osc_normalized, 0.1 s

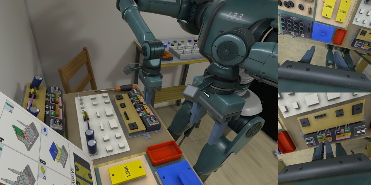R 344 -22 96, 0 0 -100, 0 -100 0, 8. L 329 274 216, 0 0 -100, 0 -100 0, 62. Base. Camera 609 520 534, -32 -76 -56, -94 35 6

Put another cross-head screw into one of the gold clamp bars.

[-0.001, 0.001, -0.004, 0.000, 0.000, 0.000, 0.87, 0.000, 0.000, 0.000, 0.000, 0.000, 0.000, -0.13, 0.000, 0.000, 0.000]
